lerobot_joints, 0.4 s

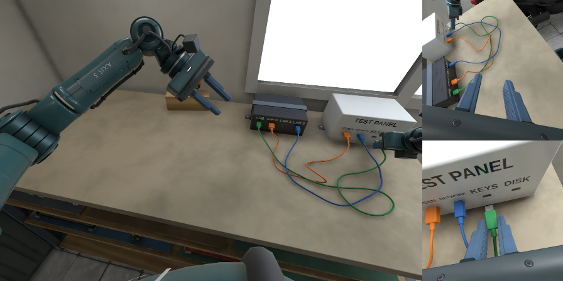R joints 58 47 -54 59 -118 48 7, 683 -432 45, 65 1 -76, 1 -100 0, 16. L joints 70 38 -50 90 -73 80 -83, 510 84 241, 2 -75 -66, -76 42 -50, 34. Torso joints 370. Base. Head 13 42. Camera 111 18 485, 73 16 -67, 22 -98 0
{"right_j1.pos": 58.3, "right_j2.pos": 46.9, "right_j3.pos": -54.1, "right_j4.pos": 58.9, "right_j5.pos": -118.3, "right_j6.pos": 48.0, "right_j7.pos": 6.7, "right_grip.pos": 14, "left_j1.pos": 70.3, "left_j2.pos": 38.4, "left_j3.pos": -50.4, "left_j4.pos": 89.9, "left_j5.pos": -73.4, "left_j6.pos": 79.8, "left_j7.pos": -83.0, "left_grip.pos": 31, "t1.pos": 370.4, "forward.pos": 0.0, "left.pos": 0.0, "turn_left.pos": 0.0, "pan.pos": 12.6, "tilt.pos": 42.0}

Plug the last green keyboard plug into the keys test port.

{"right_j1.pos": 60.8, "right_j2.pos": 42.8, "right_j3.pos": -54.2, "right_j4.pos": 51.9, "right_j5.pos": -117.9, "right_j6.pos": 47.4, "right_j7.pos": 3.6, "right_grip.pos": 0, "left_j1.pos": 70.2, "left_j2.pos": 38.4, "left_j3.pos": -50.4, "left_j4.pos": 89.9, "left_j5.pos": -73.4, "left_j6.pos": 79.8, "left_j7.pos": -83.0, "left_grip.pos": 31, "t1.pos": 370.4, "forward.pos": 0.0, "left.pos": 0.0, "turn_left.pos": 0.0, "pan.pos": 12.6, "tilt.pos": 42.0}
